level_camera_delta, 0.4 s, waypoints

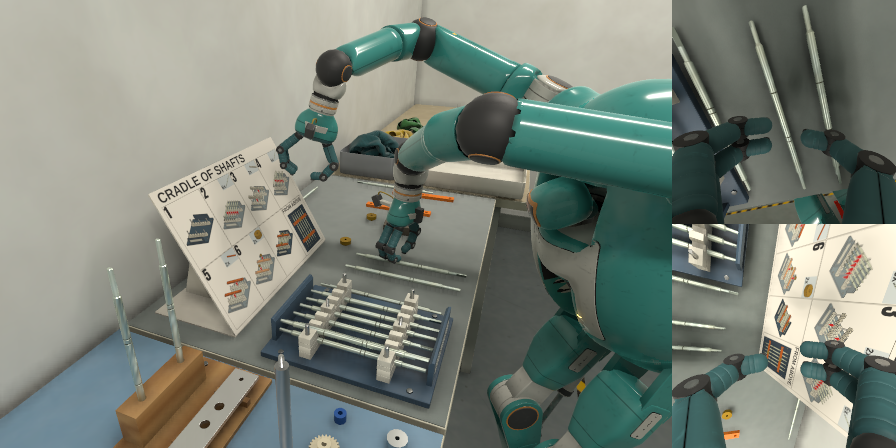R -70 330 920, -29 96 -4, -95 -28 13, 31, tips 0 -24 129, 12 23 131, -12 24 130. L 144 499 867, -6 100 2, 67 2 74, 28, tips 0 25 130, 12 -20 131, -12 -19 131. Base. Camera 554, 0 43 90, 100 -1 0

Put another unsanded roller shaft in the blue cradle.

R500500500500500500501i500500500m500499500 L508503494498461492492t500496499i500504499m500503499 B500500500
